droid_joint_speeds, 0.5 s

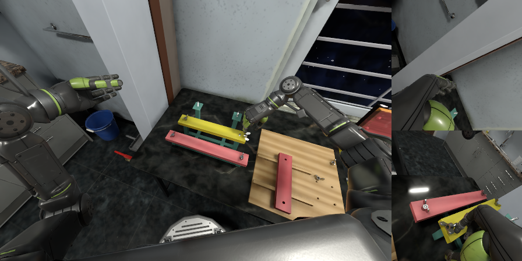R joints 47 53 -43 79 101 -89 -82, 462 -311 151, 1 0 -100, -11 99 0, 21, tips 15 22 124, 15 71 125, 7 45 72, -10 41 65, -21 39 59. L joints 30 18 9 133 51 -92 101, 476 154 433, 36 -93 -11, -84 -37 40, 96, tips 15 12 123, 21 -106 124, 4 -106 125, -13 -107 122, -28 -104 102. Torso joints 451. Base. Head -8 52. Camera 98 -12 663, 61 -9 -79, -14 -99 0

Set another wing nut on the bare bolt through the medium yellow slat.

[-0.10, 0.05, 0.01, 0.27, -0.01, 0.11, 0.18, 0.79, 0.000, 0.000, 0.000, 0.000, 0.000, 0.000, 0.000, -0.002, 0.005, 0.000, 0.000, 0.000, 0.000, 0.000, 0.000, 0.00, 0.00, 0.00, -0.01, 0.00, 0.00, 0.00, 0.00, 0.000, 0.000, 0.000, 0.000, 0.000, 0.000, 0.000, 0.000, 0.000, 0.000, 0.000, 0.000, 0.000, 0.000, 0.000, 0.000, 0.000, 0.000, 0.000, 0.00, 0.00]
